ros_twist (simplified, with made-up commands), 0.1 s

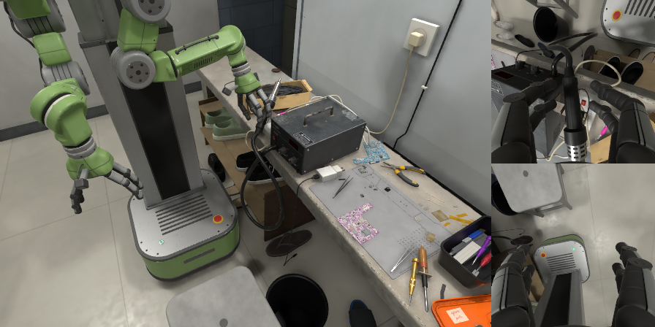R 324 -183 133, 3 2 -100, -19 -98 -3, 126, tips 18 -74 147, 18 74 147, -18 74 147, -18 -74 147. L 154 324 118, 34 17 -92, -92 -16 -37, 51, tips 19 33 146, 18 -33 146, -18 -35 146, -18 34 146. Camera 916 -62 673, -68 30 -67, 43 90 -4

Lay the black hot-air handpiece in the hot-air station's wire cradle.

right_twist: {linear: {x: 0.000, y: 0.000, z: 0.000}, angular: {x: 0.00, y: 0.00, z: 0.00}}
right_gripper: {position: 0.126}
right_thumb: {thumb_x: 0.000, thumb_y: 0.000, thumb_z: 0.000}
right_index: {index_x: 0.000, index_y: 0.000, index_z: 0.000}
right_middle: {middle_x: 0.000, middle_y: 0.000, middle_z: 0.000}
right_ring: {ring_x: 0.000, ring_y: 0.000, ring_z: 0.000}
left_twist: {linear: {x: -0.003, y: 0.000, z: 0.004}, angular: {x: 0.00, y: 0.00, z: 0.00}}
left_gripper: {position: 0.051}
left_thumb: {thumb_x: 0.000, thumb_y: 0.000, thumb_z: 0.000}
left_index: {index_x: 0.000, index_y: 0.000, index_z: 0.000}
left_middle: {middle_x: 0.000, middle_y: 0.000, middle_z: 0.000}
left_ring: {ring_x: 0.000, ring_y: 0.000, ring_z: 0.000}
